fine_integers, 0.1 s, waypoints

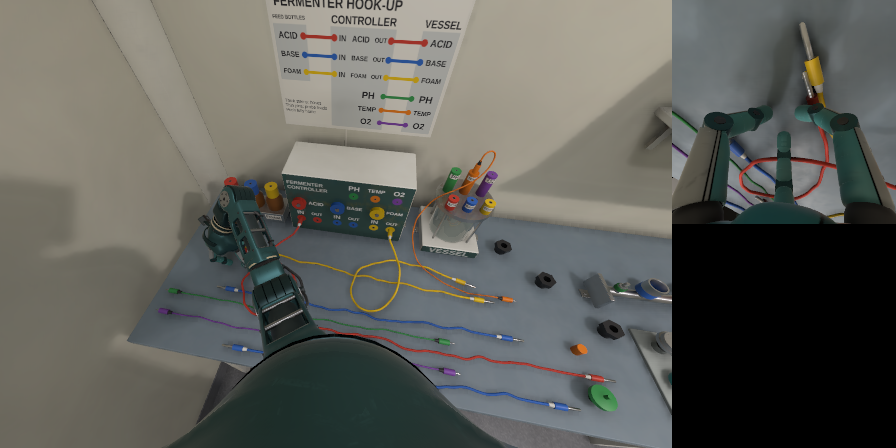R 499 294 20, -1 -1 -100, 37 -93 0, 32, tips 0 -24 152, 21 12 153, -22 12 153. Base. Camera 105 -1 695, 61 -1 -79, -1 -100 0
49910,29406,1992,30781,5977,-104,3198,0,-2432,15193,2051,1184,15292,-2153,1243,15264,0,0,0

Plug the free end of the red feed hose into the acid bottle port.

51586,29025,6338,30790,5977,-107,3136,0,-2426,15198,2108,1202,15316,-2049,1141,15268,3,0,-6
